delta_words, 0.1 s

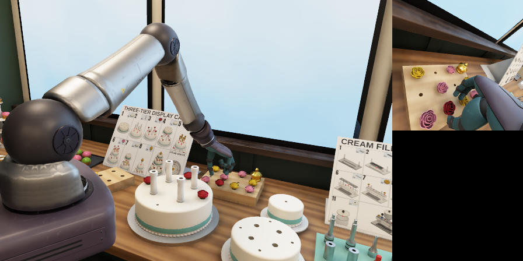R 103 448 1005, 0 100 0, 95 0 30, 40, tips 15 19 125, 24 74 125, 6 74 125, -10 41 66, -21 39 60. Base. Camera 1343, 1 28 96, 100 -4 0

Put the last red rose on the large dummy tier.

R right 7 down 8 near 2 cw 1 close 1t500500500i500500500m500500500r500500500l500500500 B500500500
